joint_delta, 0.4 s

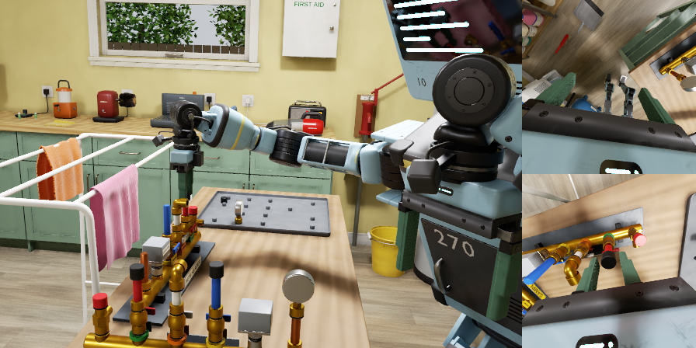R joints 105 74 -55 73 -101 110 35, 474 -616 196, 0 -1 -100, -63 -77 0, 36. L joints 133 39 -72 96 -74 115 -118, 487 209 323, 0 0 -100, 0 -100 0, 110. Torso joints 384. Base. Camera 904 504 556, -49 -83 -25, -87 50 4

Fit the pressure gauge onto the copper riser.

R529517517494493543540500 L500500500500500500501500 B500500500
